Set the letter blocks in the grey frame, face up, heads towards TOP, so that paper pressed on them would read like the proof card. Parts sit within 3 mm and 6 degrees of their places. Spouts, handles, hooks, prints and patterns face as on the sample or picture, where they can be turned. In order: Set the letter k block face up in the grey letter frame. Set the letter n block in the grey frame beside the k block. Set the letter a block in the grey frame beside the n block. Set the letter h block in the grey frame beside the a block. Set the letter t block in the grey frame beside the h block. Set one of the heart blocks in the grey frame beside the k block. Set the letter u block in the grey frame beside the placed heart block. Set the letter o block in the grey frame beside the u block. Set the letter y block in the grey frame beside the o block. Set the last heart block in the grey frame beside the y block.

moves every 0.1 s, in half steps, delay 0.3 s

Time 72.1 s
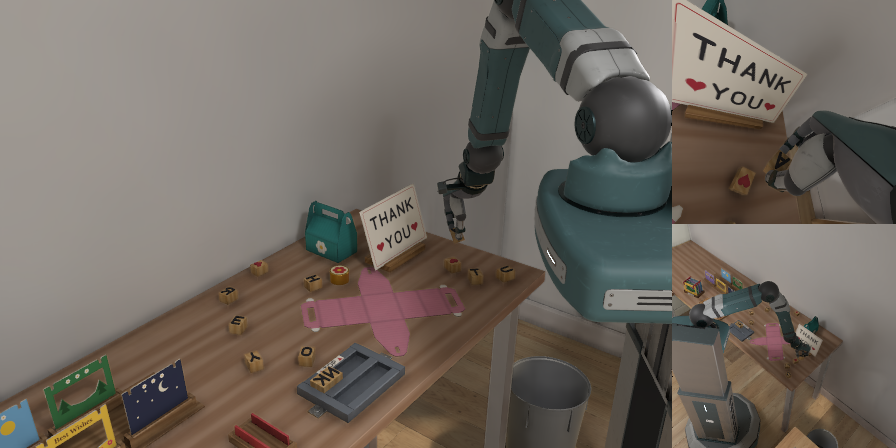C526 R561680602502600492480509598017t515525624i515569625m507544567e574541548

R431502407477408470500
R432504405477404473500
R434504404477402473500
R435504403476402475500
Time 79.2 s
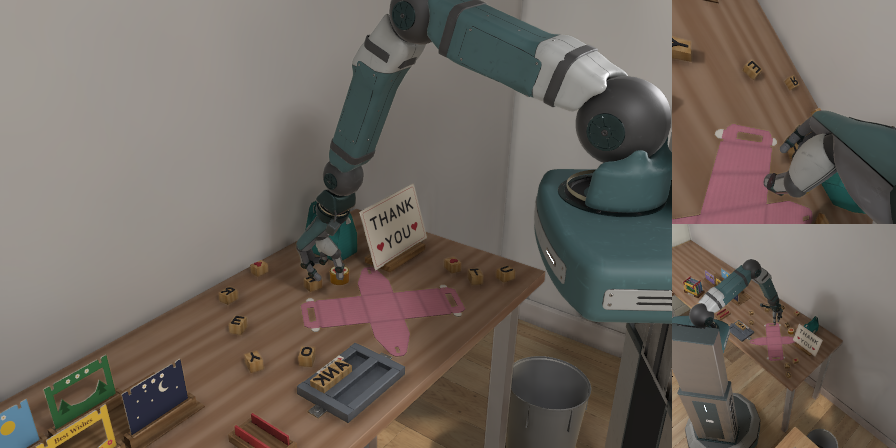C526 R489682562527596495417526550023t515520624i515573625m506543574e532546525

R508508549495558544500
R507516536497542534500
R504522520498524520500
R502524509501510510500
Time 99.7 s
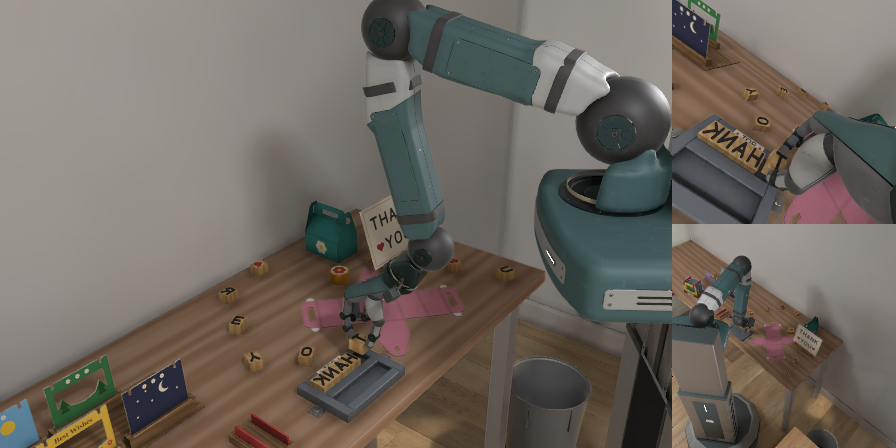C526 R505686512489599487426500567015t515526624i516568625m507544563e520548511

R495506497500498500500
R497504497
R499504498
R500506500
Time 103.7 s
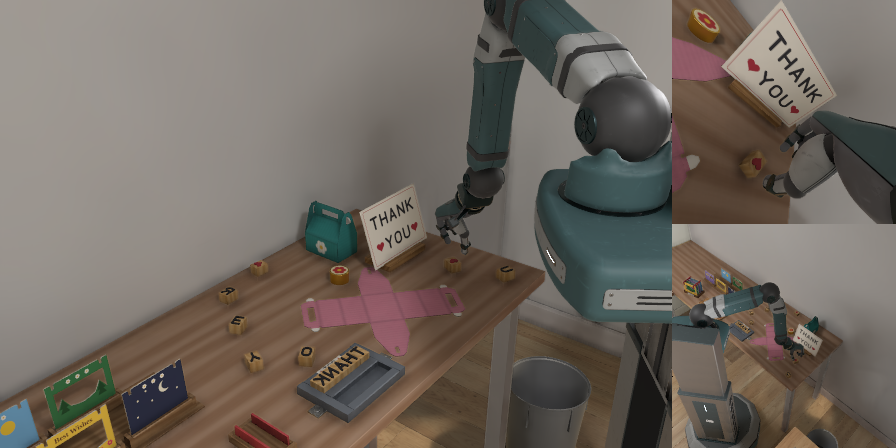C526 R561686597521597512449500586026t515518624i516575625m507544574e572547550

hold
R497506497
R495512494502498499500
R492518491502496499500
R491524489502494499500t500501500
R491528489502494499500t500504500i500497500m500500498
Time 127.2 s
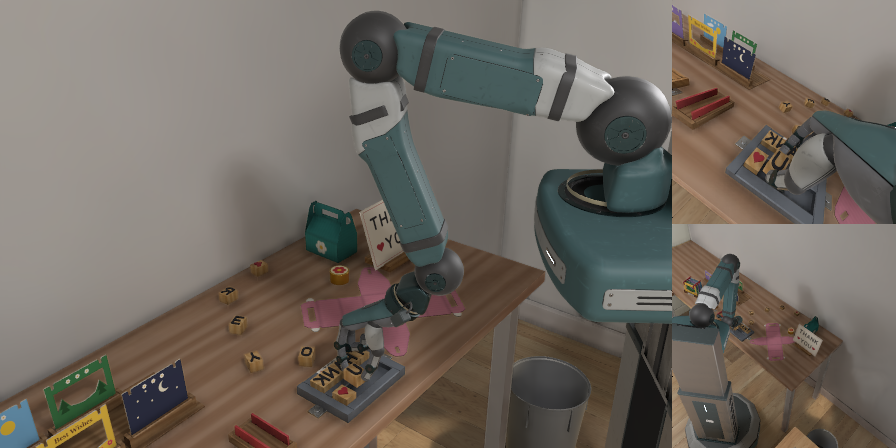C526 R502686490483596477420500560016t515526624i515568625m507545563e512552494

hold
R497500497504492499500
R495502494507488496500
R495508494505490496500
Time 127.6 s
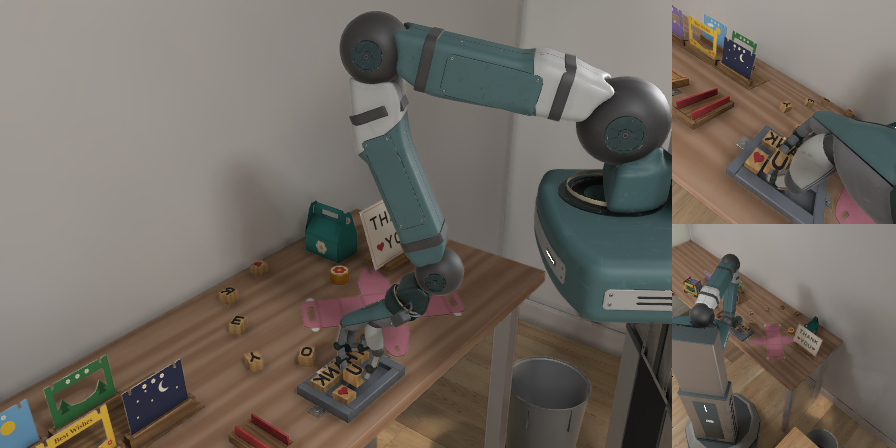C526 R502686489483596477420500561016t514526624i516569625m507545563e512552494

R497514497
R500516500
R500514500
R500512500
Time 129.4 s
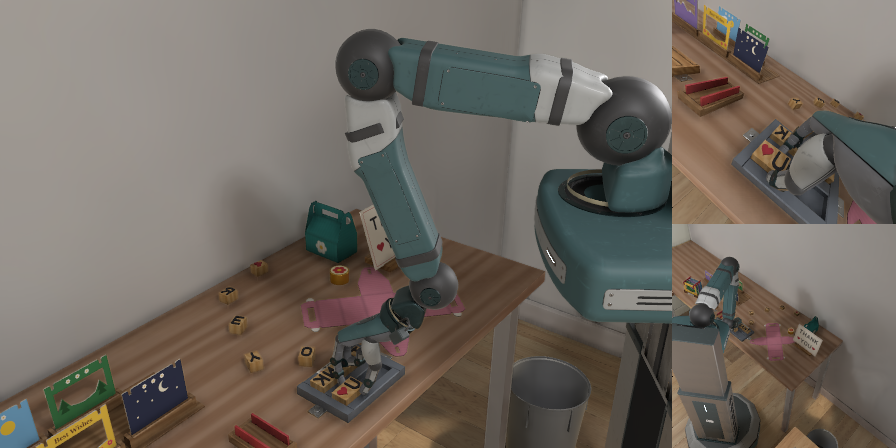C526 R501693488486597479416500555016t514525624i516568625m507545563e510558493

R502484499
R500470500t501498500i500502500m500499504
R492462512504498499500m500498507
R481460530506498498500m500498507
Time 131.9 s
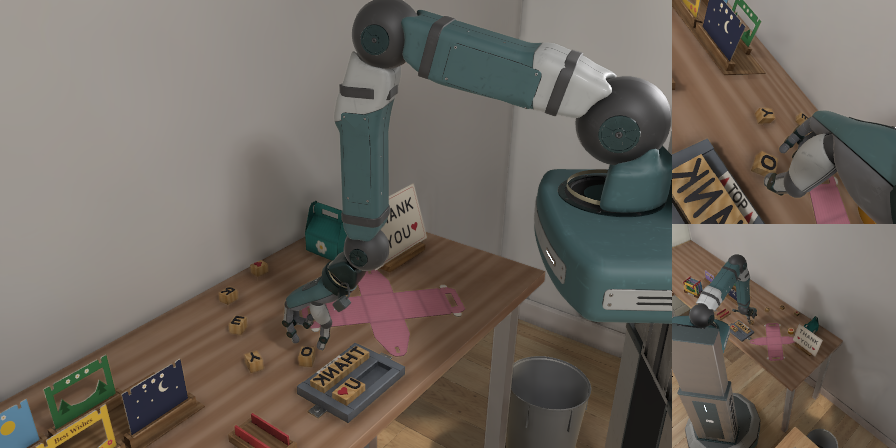C526 R480690515500600498409500542022t515521624i515572626m507544574e516549504

Rt500503500i500495500
R500502500t500498500
Rt500502500i500499500
Rt500504499i500498499m500500497
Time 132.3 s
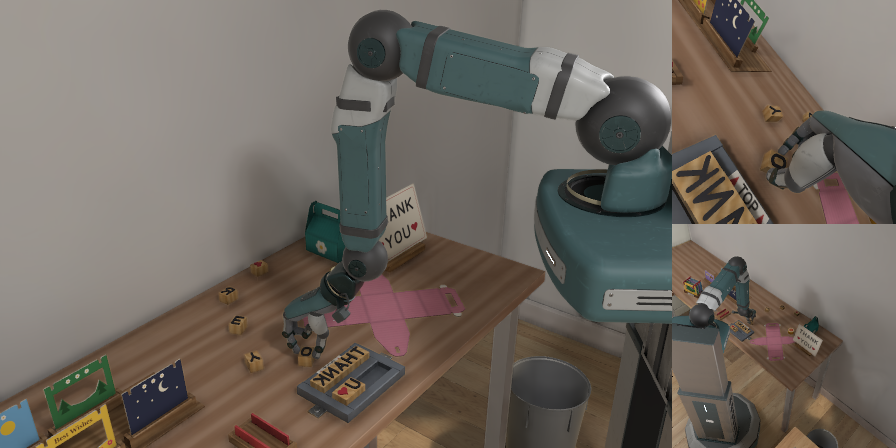C526 R480694514500600499409500541013t515528624i516567625m506543574e515554503

R502502499503498500500t501506499i500497499
R500502497509488498500m500500497
R500504497516476494500m500500497
R499504496528460492500i500496499m500500497
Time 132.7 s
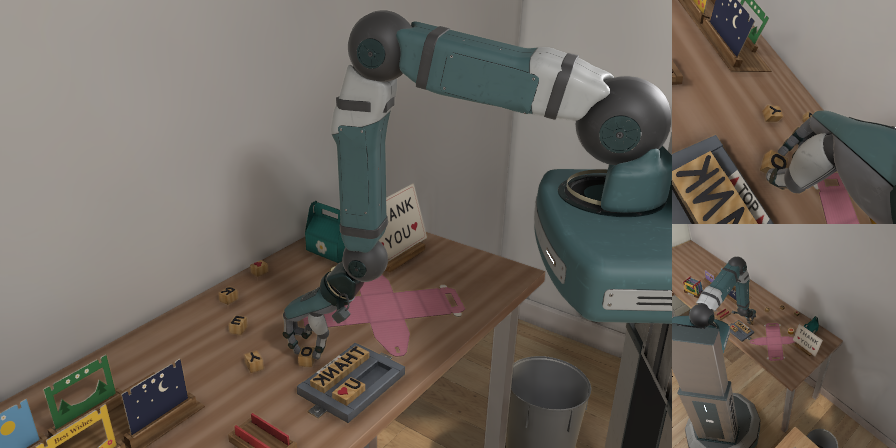C526 R480694514500600499409500541012t515528624i515566625m506544573e515554503

R499504493538448492500t499503499
R501504492543442495500
R502506490546444498500
R505506490547448502500
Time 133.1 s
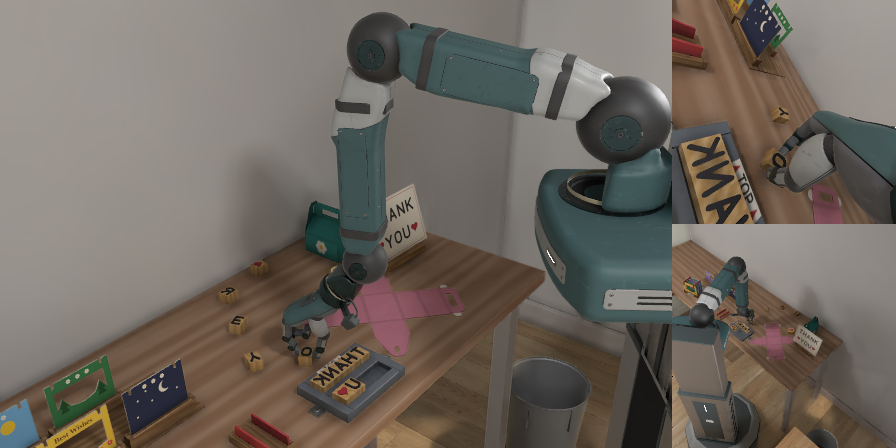C526 R480694514502599510403499525011t516529624i515566625m507544569e514554502

R506506492544456505500
R505506493534468505500
R502504496524480506500t500502500i501497500
R502502499511490504500t500501500i500499500
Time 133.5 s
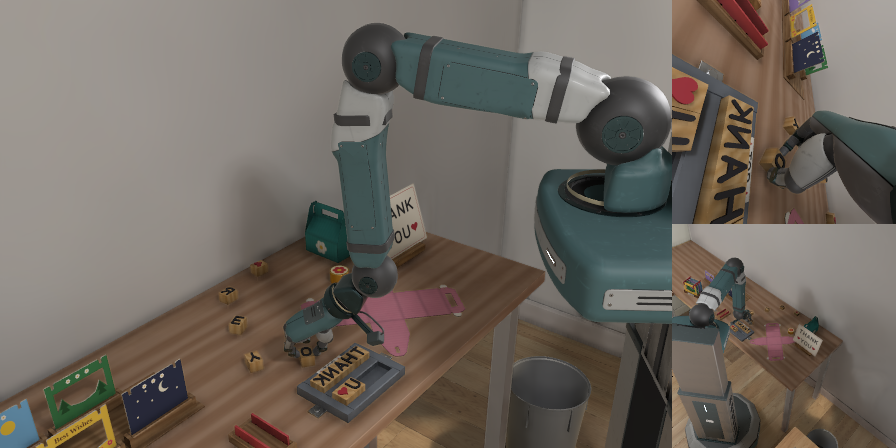C526 R480695513491589544402499481011t515529624i515566625m507544568e512557499

R500500500504496502500t500499500i500501500
Rt500497500i500503500
R500502500500500500500t500495500i500505500
R498500501496504498500t500490500i500510500m500500502
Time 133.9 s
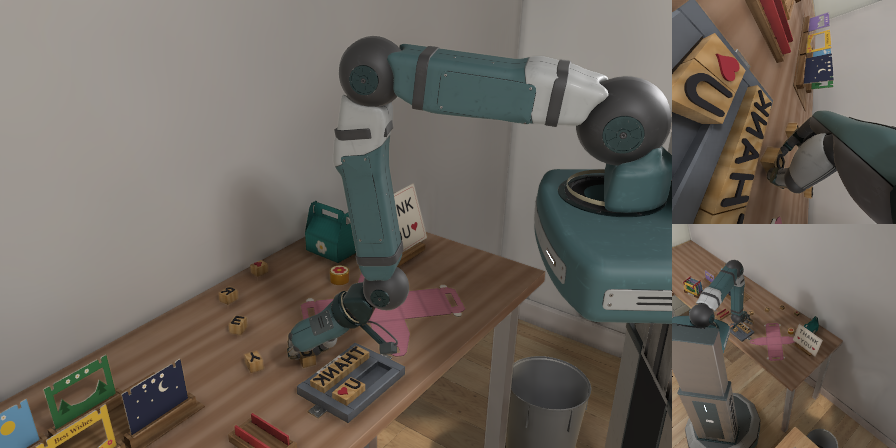C526 R480695513482582555405500469012t515529624i515566626m507544568e511562498

R500498503487510498500i500508500
R497496505472526495500m500500505
R495496507457542492500
R495494510446556496500
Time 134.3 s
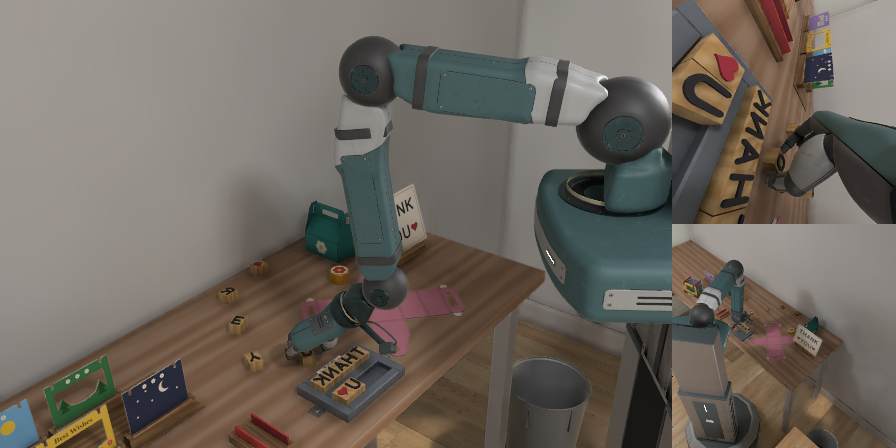C526 R480695513483582554405500469020t515523624i515572626m507544569e511561498

R496494511443568501500t500499501
R499496511443576507500
R501498510444580514500
R505500509447580524500
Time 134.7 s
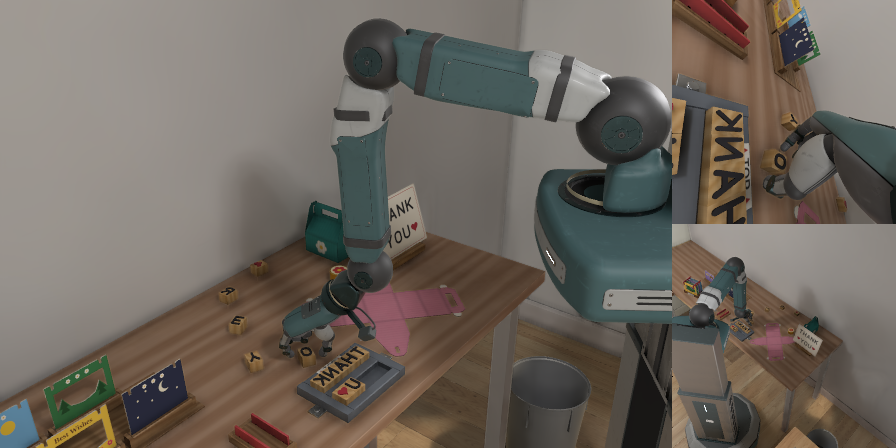C526 R480695514498595531400499498028t515518624i515577626m507544574e513556500

R508502509451578532500
R511502507456572538500
R511502507463562540500t500502500i500499500
R510504502475544535500t501506499i501495499m500500499
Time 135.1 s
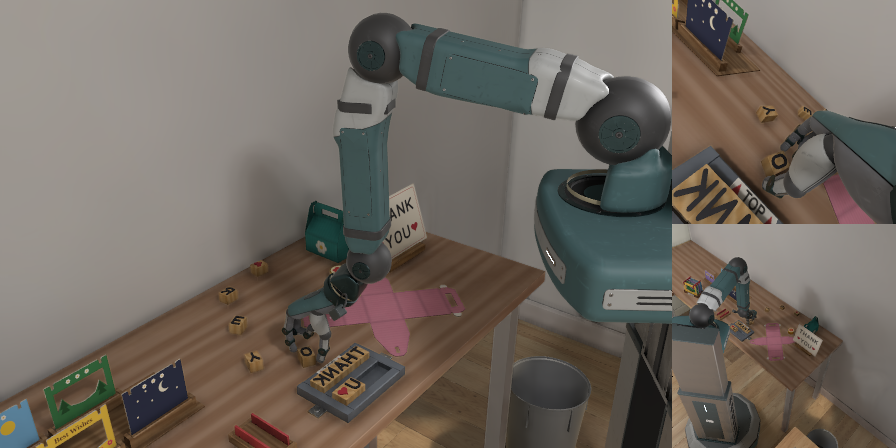C526 R480695514490599488419499559029t515517625i515577626m507544574e515555504

R507502502484528524500t500506500i500495500m500500501
R504500502492514512500t500501500
R501500502498504504500t500503500i500497500m500500499
Rt500504500i500496500m499500500
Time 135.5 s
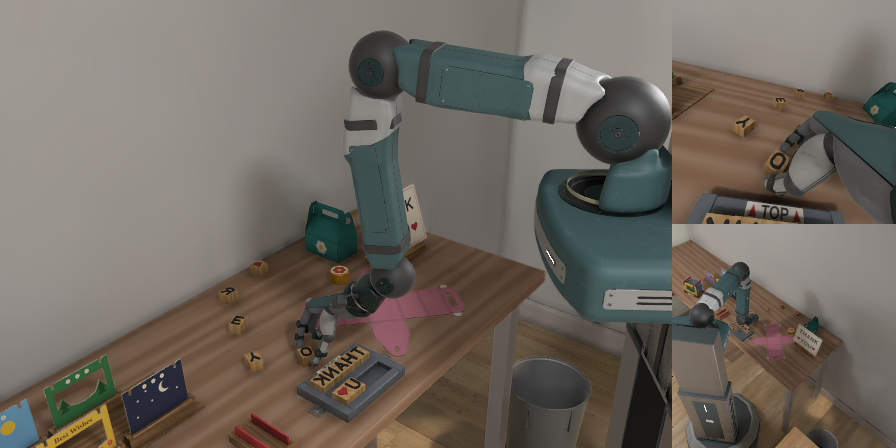C526 R481695514459587475448500585024t515520624i515574625m507544573e515561507

Rt500505500i500495500
R500500500500500500500t500505500i500496500m500500501
Rt500502500i500498500
Rt500504499i500496499m500500498
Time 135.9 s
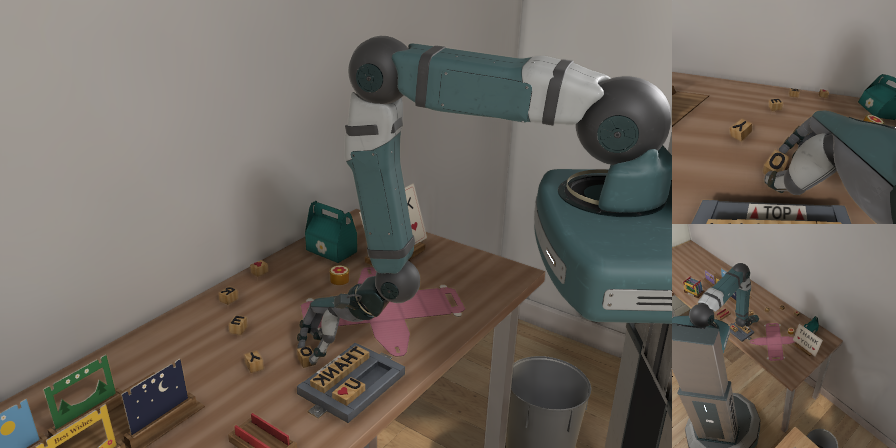C526 R481695515455585474451500587019t515523625i515571625m506543573e515563508

Rm500500497
Rt500505499i500494499m500500497
Rm500500497
Rm500500497
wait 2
R497500500503494495500
R497502500508486488500
R494500500516476479500
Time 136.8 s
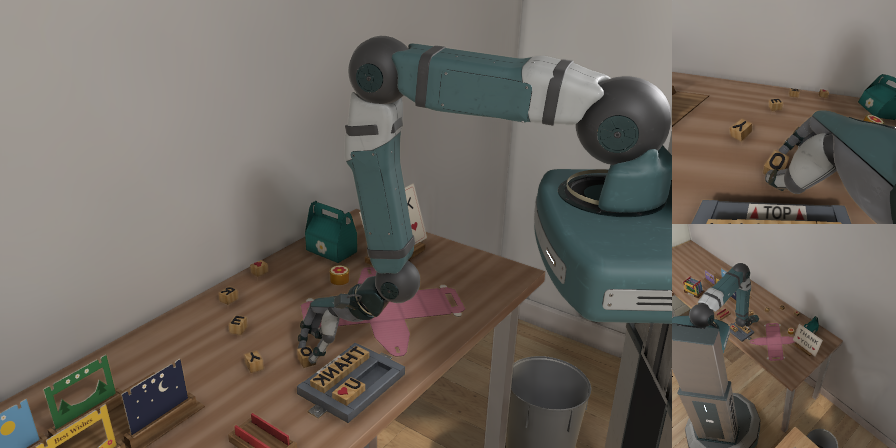C526 R481694515455585474451500587016t515525625i515568626m506543569e515563508

R493500498522464471500
R492500497525454468500
R492500494529450470500
R493500492532446473500
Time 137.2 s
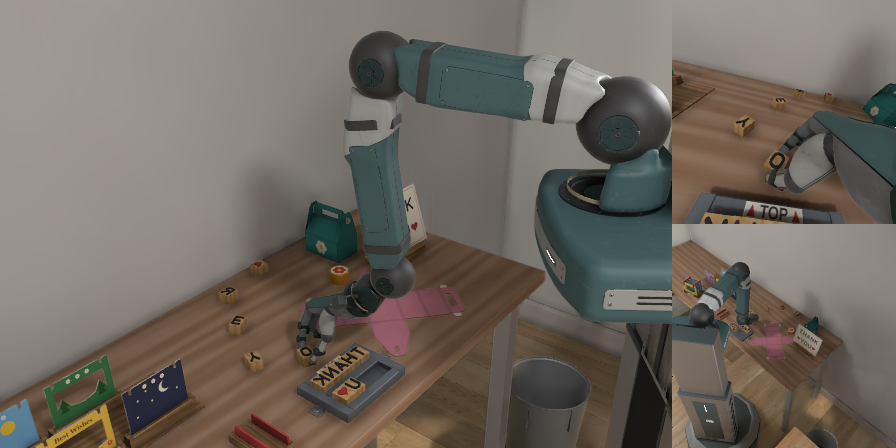C526 R480695515464590476443499582016t516525625i515568626m506543568e515561507

R495502494533444477500
R496502495527454482500
R498502494518470490500
R499502496509484495500
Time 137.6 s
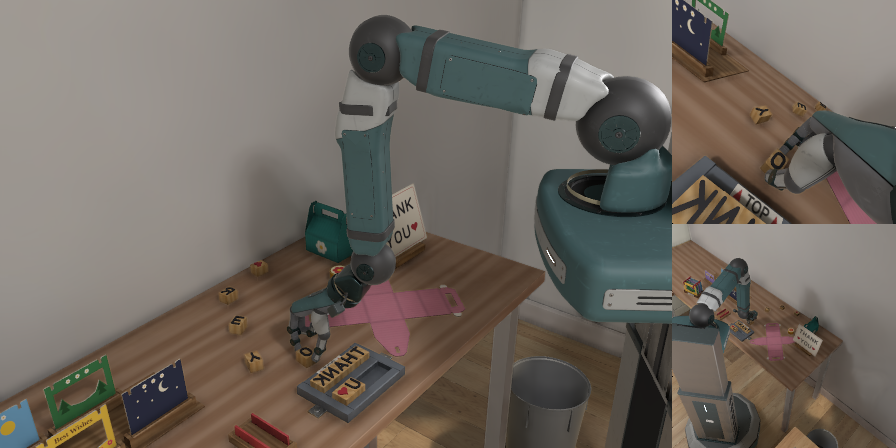C526 R480695514491599489418499557016t516525625i515568626m506543568e515555505

R500500497
R502488499t498505499i501495499
R505472496498502501500
R516448489497506503500
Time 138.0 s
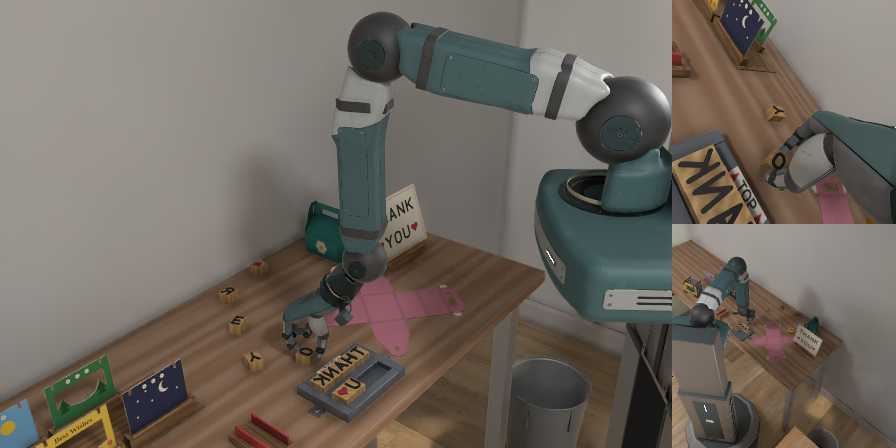C526 R480695514501600502407500536016t516525625i515568626m506543568e514554503

R533436477493510504500
R557448459488516508500
R574470445482522510500
R584488438479524510500
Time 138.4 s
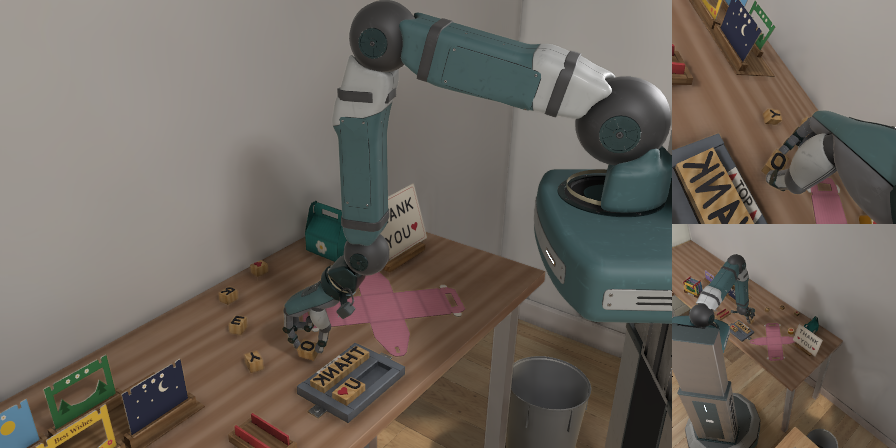C526 R480691514501600502407500536015t514526625i515568626m506543568e516548502

R583498440479522510500t502505499
R566510451485518507500
R545520467488512505500
R524526482
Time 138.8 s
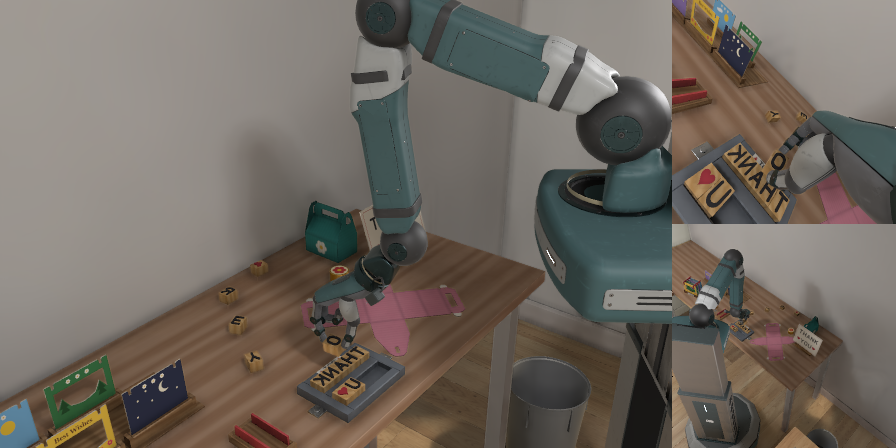C526 R495681502494599491413499549015t514526625i515568626m506543568e517542499

R509524492
R502516499
hold
hold
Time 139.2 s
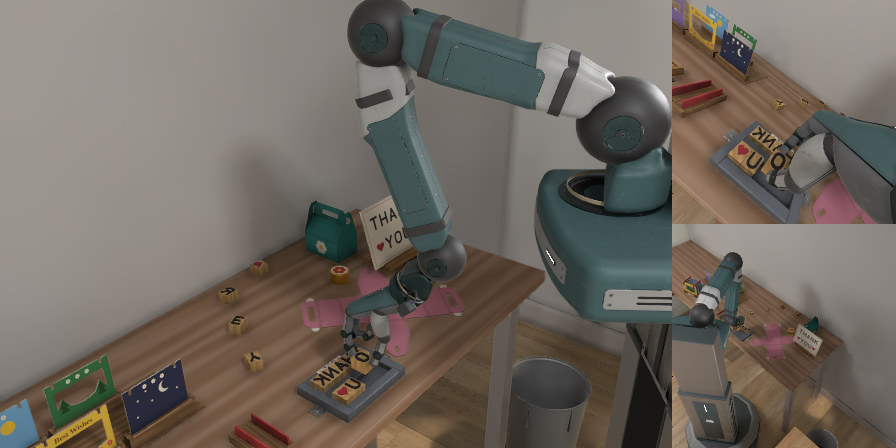C526 R506684495488598483418500557016t515526625i515568626m506543568e514549498

hold
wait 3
R499508498501502504500t500508498i501492498m500501499
R499518498501502507500t500509498i501491498m500500497
R499520498t501509498m500500497
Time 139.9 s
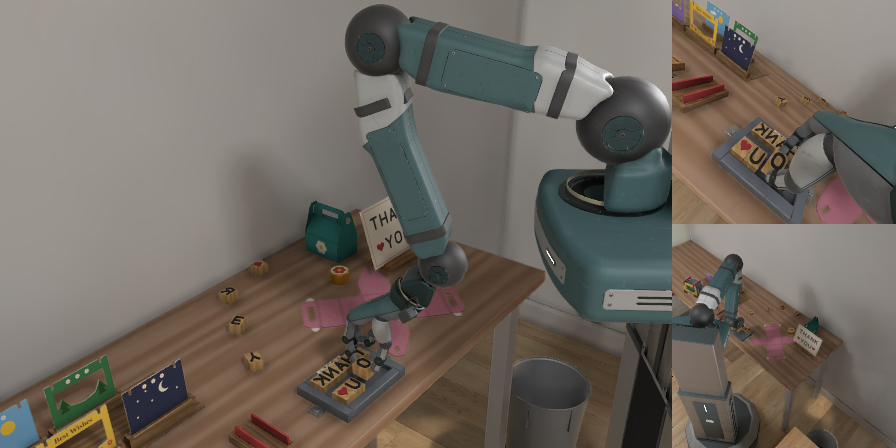C526 R506686494489598483418500557015t515526625i515568626m506543568e513551498

R499516498500500503500m500500497
R499512498m500501498
R499512498
R499514498
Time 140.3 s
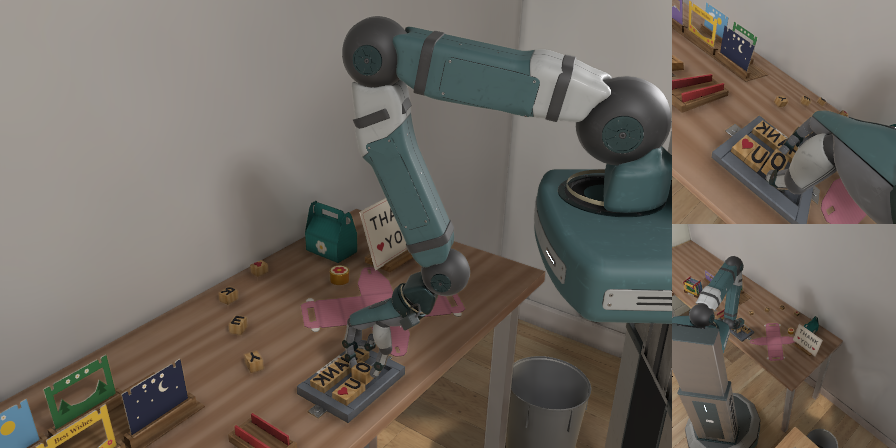C526 R506689494485598484419498558015t514526624i515568625m506544566e512555499

R497514497500498500500m500501499
R496510498
hold
R499502498
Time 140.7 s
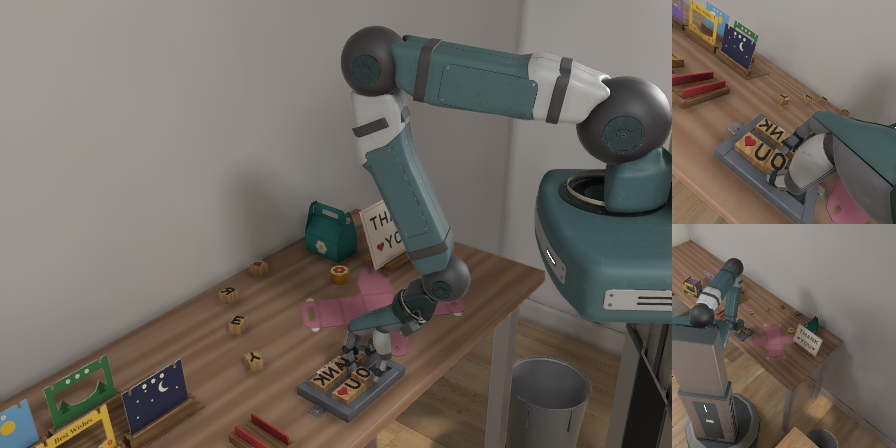C526 R505692494485597483419497558016t515525624i515567625m506545564e512559498

hold
hold
hold
R500500500
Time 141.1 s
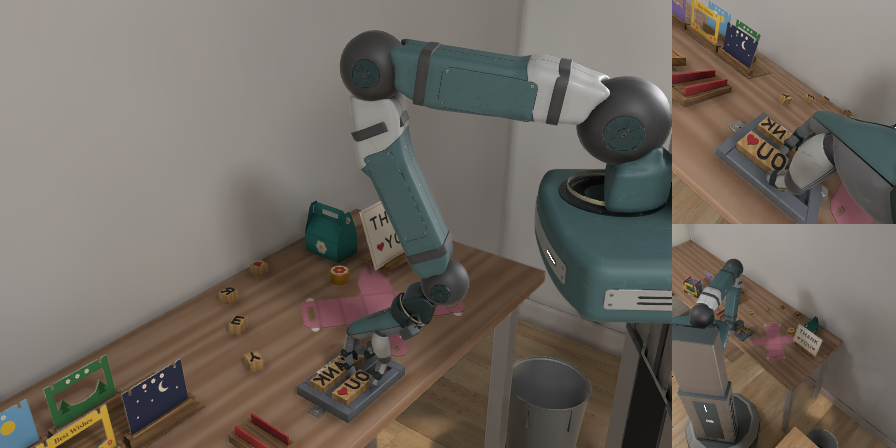C526 R505693493485597483418497557016t514525624i515567625m506546563e511560498

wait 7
Rt502507499i501495499
Rt500502500i500498500
Rt500499500i500501500
Rt500497500i500503500
Rt500496500i500504500
hold
R500500500
Rt500498500
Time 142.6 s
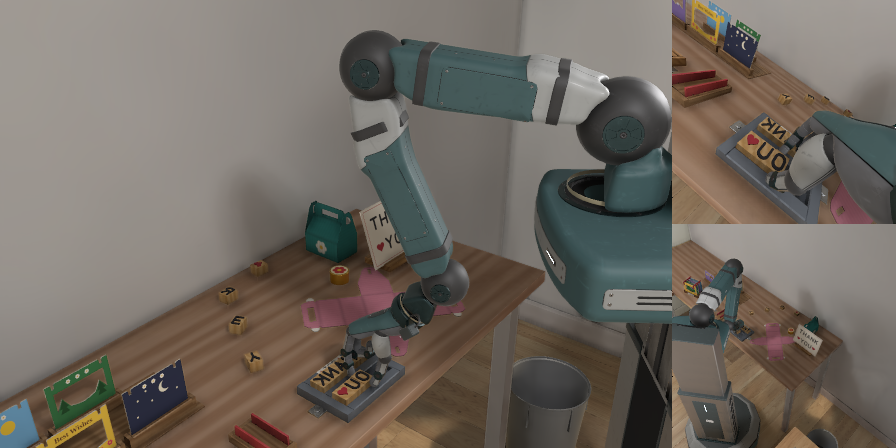C526 R505693493485597483418497557020t514523624i515570625m506546563e511559498

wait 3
R500498500
R502494499
R502482499t501500500m500499503
R496470501t501497500i500503500m500498507
R484460509498502501500m500498508
